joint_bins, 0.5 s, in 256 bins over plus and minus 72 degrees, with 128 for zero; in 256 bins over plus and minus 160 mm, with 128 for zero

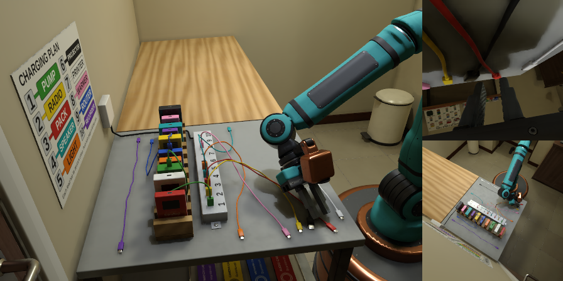R joints -7 -4 128 53 80 -126, 480 225 829, -29 76 -59, -94 -35 0, 21. Base. Camera 774 773 1399, -6 -85 -53, -99 10 -4

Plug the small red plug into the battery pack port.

129 126 128 127 130 129 48 128 128 128
